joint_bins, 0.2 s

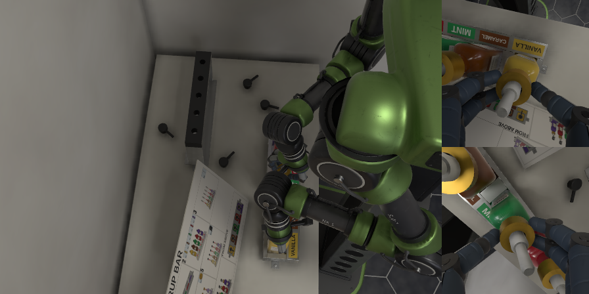R joints -64 -14 113 31 -101 90, 178 51 193, 15 -6 -99, 92 -35 16, 31, tips 0 -25 145, 12 24 146, -12 23 146. L joints -9 -43 130 -24 -108 -68, 144 225 192, -10 -20 -97, -34 93 -16, 31, tips 0 25 145, 12 -24 146, -12 -23 146. Torso joints 837. Base. Camera 176 617 1548, 13 -39 -91, -96 -29 -1

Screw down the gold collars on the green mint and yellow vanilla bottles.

125 122 132 114 168 199 32 128 127 129 128 128 128 128 128 128 94 123 130 116 154 85 32 128 126 126 128 130 127 128 130 127 128 128 128 128
